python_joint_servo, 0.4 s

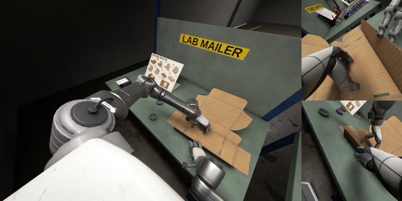R joints 29 30 -80 128 4 -88 68, 388 -5 900, -9 -5 -99, 90 43 -10, 39, tips 30 105 101, 29 155 105, 2 164 112, -21 163 95. L joints 59 38 -85 89 77 -31 -15, 629 49 868, 2 0 -100, -26 97 -1, 74, tips 11 -7 134, 25 -95 135, 5 -99 135, -12 -97 131. Torso joints 865. Base. Camera 110 55 1566, 51 48 -72, 69 -73 0
right.servo_j([0.502, 0.515, -1.388, 2.231, 0.071, -1.537, 1.178])
right.gripper.move(0.039)
right.move_thumb(0.030, 0.105, 0.101)
right.move_index(0.029, 0.155, 0.105)
right.move_middle(0.002, 0.164, 0.112)
right.move_ring(-0.021, 0.163, 0.095)
left.servo_j([1.036, 0.664, -1.480, 1.548, 1.346, -0.537, -0.264])
left.gripper.move(0.074)
left.move_thumb(0.011, -0.007, 0.134)
left.move_index(0.025, -0.095, 0.135)
left.move_middle(0.005, -0.099, 0.135)
left.move_ring(-0.012, -0.097, 0.131)
torso.move(0.865)
base.move(0.000, 0.000, 0.000)

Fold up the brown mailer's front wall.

right.servo_j([0.503, 0.515, -1.381, 2.230, 0.073, -1.538, 1.182])
right.gripper.move(0.047)
right.move_thumb(0.031, 0.105, 0.101)
right.move_middle(-0.002, 0.182, 0.082)
right.move_ring(-0.018, 0.156, 0.106)
left.servo_j([1.019, 0.654, -1.487, 1.527, 1.375, -0.528, -0.299])
left.gripper.move(0.058)
left.move_thumb(0.011, -0.014, 0.134)
left.move_index(0.024, -0.092, 0.135)
left.move_middle(0.006, -0.095, 0.135)
torso.move(0.864)
